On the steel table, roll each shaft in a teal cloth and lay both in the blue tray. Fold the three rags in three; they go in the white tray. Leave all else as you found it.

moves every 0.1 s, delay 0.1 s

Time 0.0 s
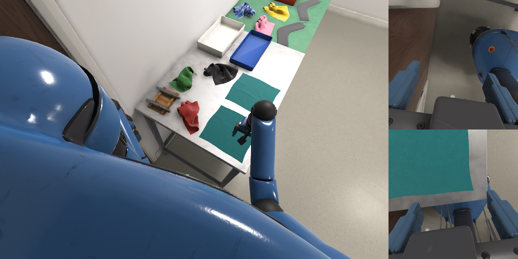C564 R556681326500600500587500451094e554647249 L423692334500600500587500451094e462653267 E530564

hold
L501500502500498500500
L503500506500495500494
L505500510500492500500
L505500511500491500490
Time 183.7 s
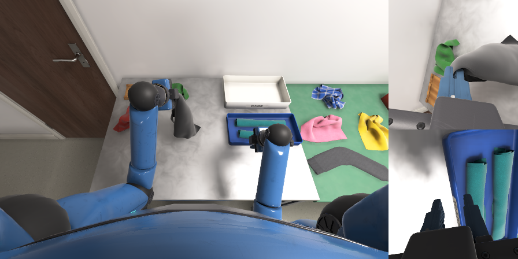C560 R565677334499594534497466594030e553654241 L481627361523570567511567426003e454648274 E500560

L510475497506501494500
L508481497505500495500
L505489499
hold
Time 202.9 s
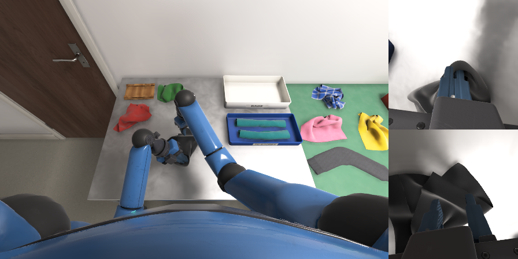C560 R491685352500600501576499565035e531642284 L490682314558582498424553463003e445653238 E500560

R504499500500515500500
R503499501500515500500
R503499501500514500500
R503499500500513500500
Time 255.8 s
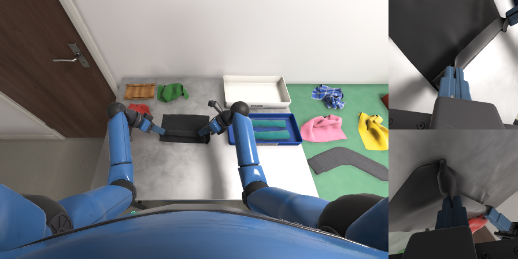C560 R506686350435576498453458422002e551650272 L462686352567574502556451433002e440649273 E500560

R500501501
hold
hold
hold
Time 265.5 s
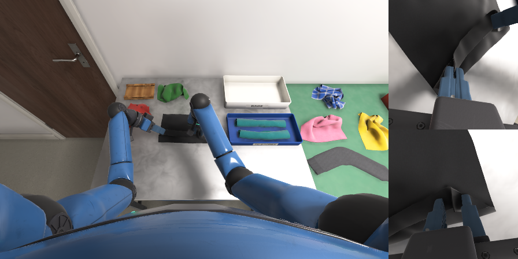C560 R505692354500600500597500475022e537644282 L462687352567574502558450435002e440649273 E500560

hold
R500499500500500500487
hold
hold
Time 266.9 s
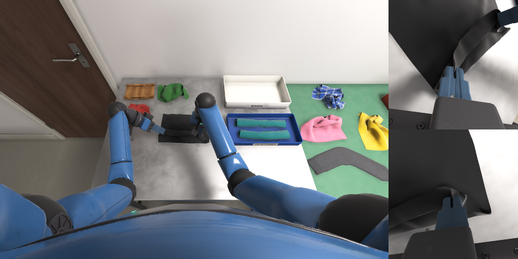C560 R506689354491600500598509481002e540645281 L462686352567574502558450436002e440649273 E500560

R507491498501490513500 L500495501
R507493498501491512500 L500495501
R506493499502491512500 L500496501499499500500
R506494499503490511500 L500496501
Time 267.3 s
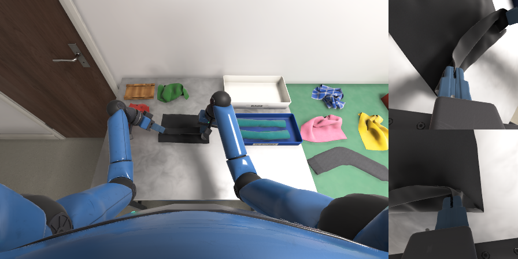C560 R509686353472596499596528495002e545647278 L462684353567574502558449436002e439649274 E500560

R506495499504490511500 L500496500
R506495499504490511500 L500496500
R506495499504490510500 L500496500
R506496500505490510500 L500496501
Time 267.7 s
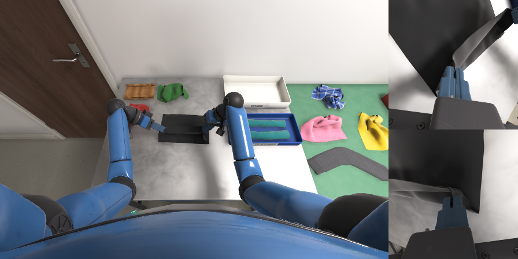C560 R512683353456590499589544512002e549648276 L462683353567574502559449437002e439648275 E500560

R506496500506489511500 L499497501
R506496500507489511500 L500497500
R505496500506490509500 L500497500500499500500
R504497500505492507500 L500497500
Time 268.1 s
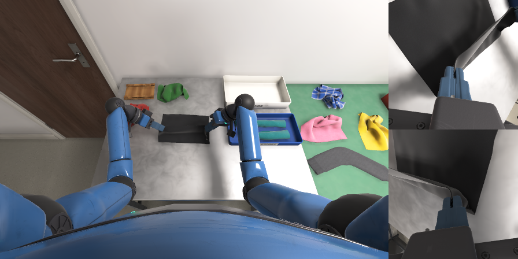C560 R514682353442582499578555531002e552649275 L462681353567574502559449437002e439648275 E500560

R503498500
R501499500501499501500
hold
hold
R500502503500500501500 L500503503499499499500
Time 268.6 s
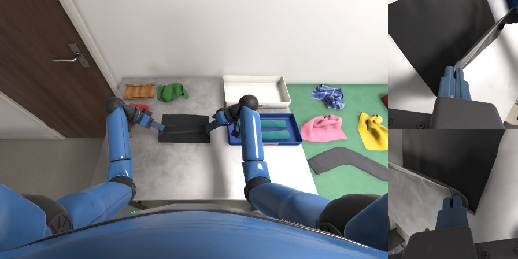C560 R515681353439579498573558537002e553649275 L462681354567574502559449437002e439648275 E500560

R501505507500499502500 L500506506498498499500
R501508511501499503500 L499507508497498499500
R501509512501499503500 L499508509497497498500
R501509510501499503500 L499509509497497498500
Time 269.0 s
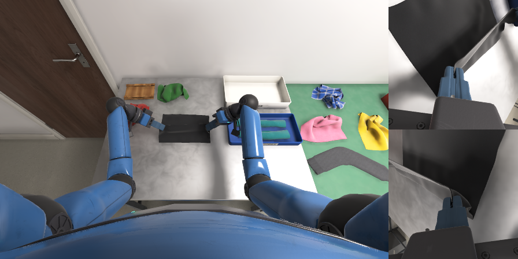C560 R515682355437577498571559538002e553648278 L462683355568573502559447440002e439647277 E500560

R501509508502499503500 L499510507497497498500
R501511507502498503500 L499511507498497498500
R501512507501498503500 L499511507498497498500
R501511506501499502500 L499510506497497499500
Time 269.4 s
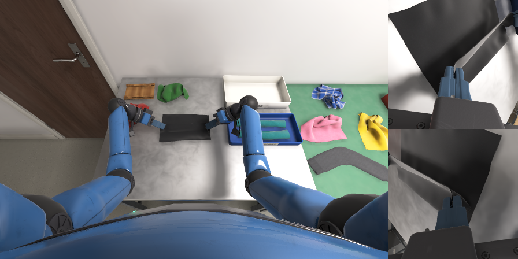C560 R515688360433574498567562541002e554646281 L461688360571571502560441445002e438646281 E500560

R501509505501500502500 L500508505498498499500
R501504503501500501500 L500505503499499500500
hold
hold
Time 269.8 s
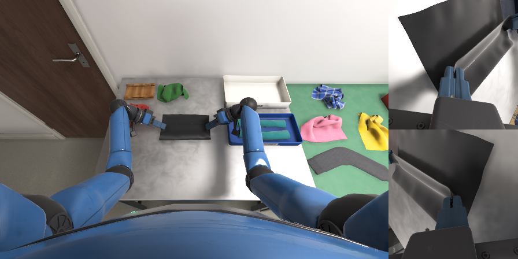C561 R515692362430572498564564542002e555645283 L461691362572569502560439448002e437645283 E500560

R500500499
R500499499 L499499499
R500495496499500499500 L499495496501500500500
R500491492499501498500 L500490493502501501500
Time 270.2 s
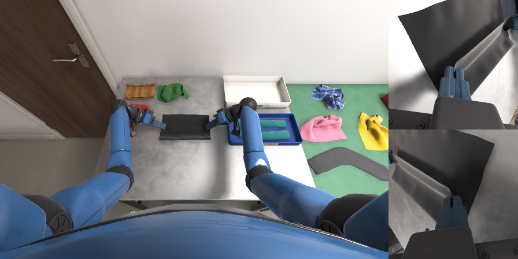C560 R515692362431572498565563542002e555645283 L461691362572570502560439449002e437645283 E500560

R501488489499502497500 L500487491502502502500
R501487487499501497500 L500487489503503502500
R500488486499501497500 L500488488503503502500
R500490485 L500489488502503502500
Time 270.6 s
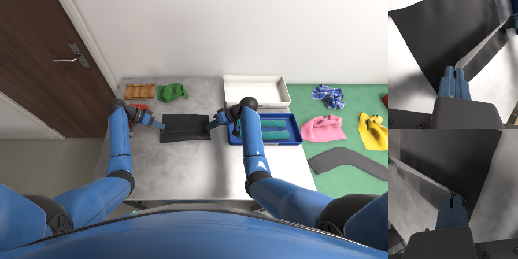C560 R515687358434575498568561540002e554647279 L461687358570571503560443445002e438647279 E500560

R500491484500500499500 L500491486502503501500
R501492482 L500492485503503501500
R501493482 L500492486502503501500
R501495485 L500494488501502500500
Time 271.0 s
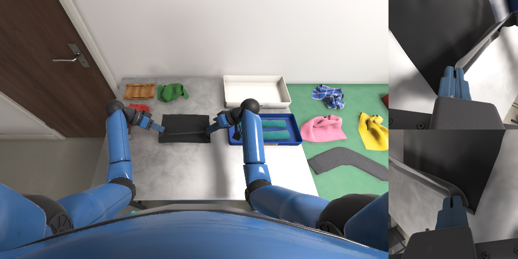C561 R516683350435576498570560540002e554650272 L461682352569573503559446440002e439649273 E500560

R500500494 L500499495
R500505502500499501500 L500505503499499500500
R500509508500499502500 L499510509497497499500
R500513511501499502500 L499514512496495498500
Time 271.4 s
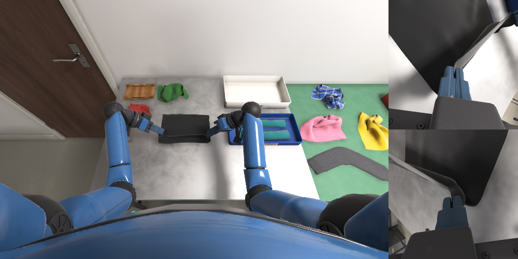C560 R516683347435576498569560540002e554651270 L462682350569573502559447439002e440650272 E500560

R501514512501499503500 L499515512496495498500
R501513511501499503500 L499514511496496498500
R501511510 L499512510497497498500
R501510509501500501500 L499510508498497499500
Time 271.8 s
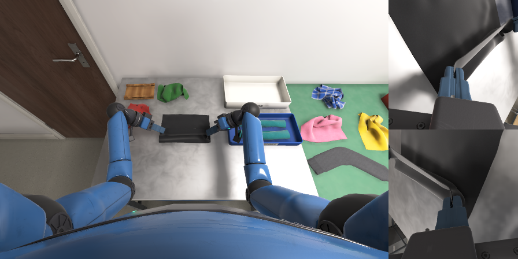C561 R516688351432573497566563541002e554649273 L461688354571571502560441446002e438648276 E500560

L499505505
R501501501 L500501501
L500500499500500500500
hold
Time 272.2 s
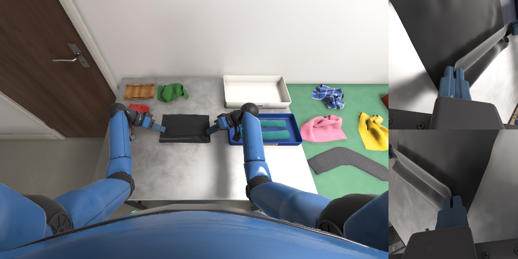C561 R516692354431572498565563542002e555648275 L461691357572569503561439449002e438647278 E500560

hold
R500500505 L499500503
R500500509 L499501505
R501500510 L499501506
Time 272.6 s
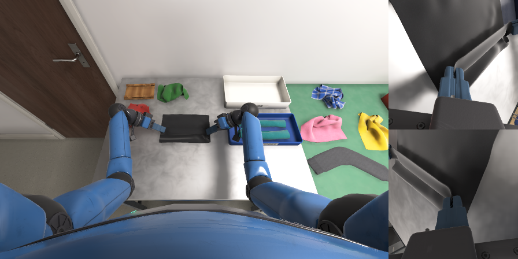C560 R516692355431572498565563542002e555648277 L461691358572569503560439449002e438647279 E500560

R501500509501500500500 L499501505
R501500506 L499500503
hold
hold
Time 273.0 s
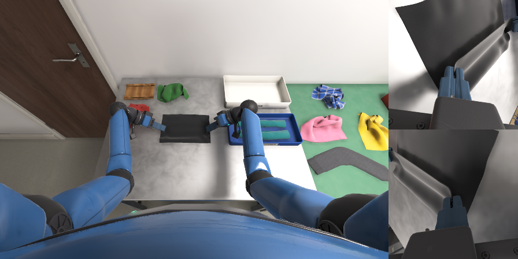C561 R516692358431572498564563543002e555647280 L461692359572569502560439449002e437646280 E500560

R501499499500500500514 L499499499499500501514
R501499500500500500512 L498499500499500501512
R502498501 L498498501
R503498501500501500517 L498498500500500500514
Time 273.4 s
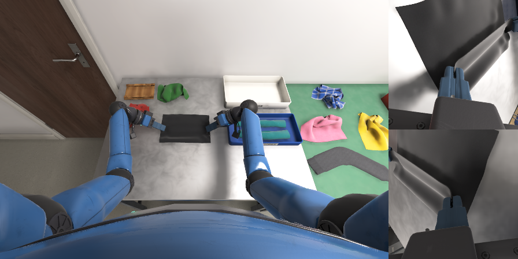C560 R516692359431572498564563543002e555647280 L461692360572570502561439449005e437646281 E500560

R503498501 L497497501
R505497501500500500509 L494497501500501501507
R509496503501499499500 L489497502501501501500
R512496504501498498504 L485496504501501502504
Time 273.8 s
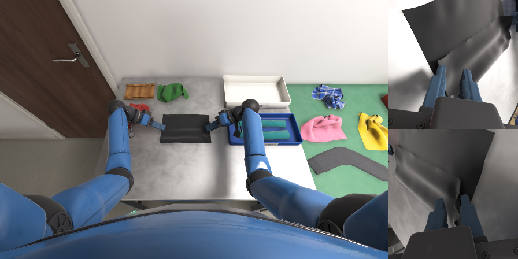C560 R517691359431572498565563543023e555647281 L459691360571570502561439449023e437645282 E500560

R510496504501498498500 L487495504501502502500
R507495503502498497500 L491495503502502503500
R504494502504496496500 L495494502504503505500
R502492501506495495507 L499492501505505506507
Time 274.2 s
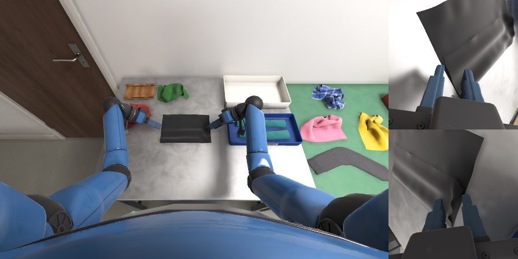C560 R521689361433574498565561545027e556646282 L454689361570572501561442447027e435644284 E500560

R500491501508493493500 L500492500506507508500
R500491500509491491500 L499491501508508509500
R501491500509490490500 L499490501509508510500
R501491501509489490506 L500491500508509511505
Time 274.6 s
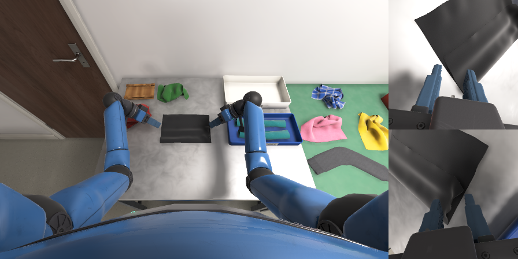C560 R522685362442581500565547559034e555646282 L453685362560580503562456435034e437645283 E500560

R501492501509488490500 L500492500508510511500
R500493501509488490500 L500493501508510511500
R500495501508488490500 L500495501506510511500
R498496500507488491504 L501496500505511510505
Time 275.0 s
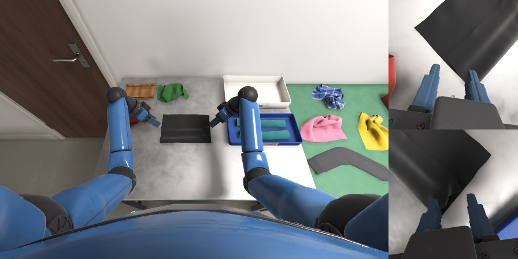C560 R523682362455589503559527576040e552646282 L453682362546589506557475422039e439646282 E500560

R496497501506488491500 L504497500506511510500
R494497501506488490500 L506497500506511510500
R492497500506487490500 L508497500505512510500
R490498500505486490506 L509498500504513511506
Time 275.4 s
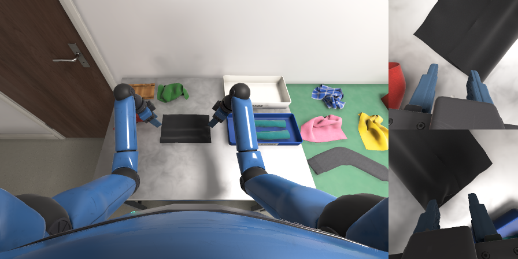C560 R521680362467594505546511588044e549646283 L454680363533594507546491411044e442646282 E500560

R490498501504487490500 L510498500504512511500
R489497501504487491500 L511498500503512510500
R489498500504488491500 L510498500502511509500
R491499500503489492500 L509498500502510508500
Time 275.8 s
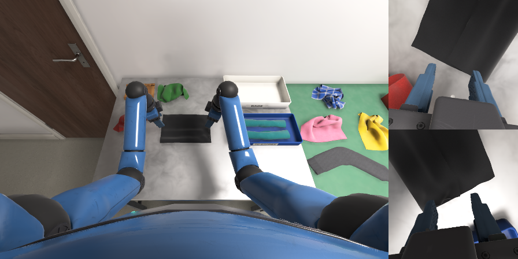C560 R517679363479598507530500595050e545645284 L458680363520598508530501405050e447646282 E500560

R492498500502491493500 L507498500502508507500
R494498500501493495500 L506498500501507505500
R497499500501496497500
R499500500500499499500 L501500500500501501500
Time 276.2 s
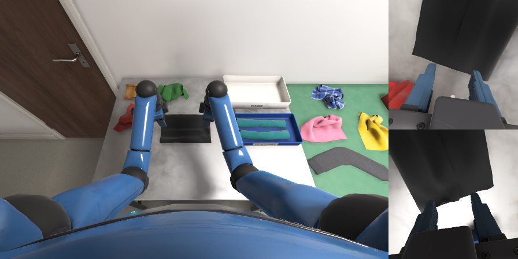C560 R513679363490599508514493599050e542644285 L462679363509599508516507402050e450645282 E500560

hold
R500499500
R500501500500499500500 L500501500
R499508502498497498500 L503508501498502502500
